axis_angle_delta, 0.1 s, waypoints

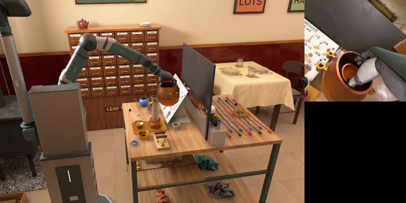R 162 -643 368, 12 -12 -99, -1 -99 12, 81, tips 14 3 127, 21 102 125, 4 97 128. Base. Camera -1300 -286 974, 89 -16 -43, -18 -98 -1

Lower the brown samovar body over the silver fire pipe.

position: 9.4 10.8 5.1; rotation: -0.22 -0.10 0.97 10.9; gripper: 9.6; thumb: 0.4 -4.2 -1.8; index: 0.0 0.4 -0.1; middle: -0.3 4.1 -1.7
base: 0.0 0.0 0.0
